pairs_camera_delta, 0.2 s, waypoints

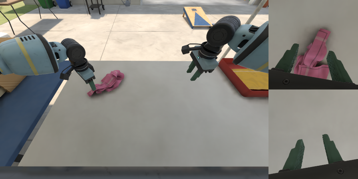R 275 -72 511, -1 53 85, -10 -85 52, 38. L -238 -25 580, 0 62 79, -70 -56 44, 58. Base. Head 0 50. Camera 532, 0 -64 -77

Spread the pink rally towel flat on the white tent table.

R: position x=+0 y=+0 z=+0 | L: position x=-20 y=+9 z=+24 rotation rx=-0.7 ry=-3.1 rz=-3.8
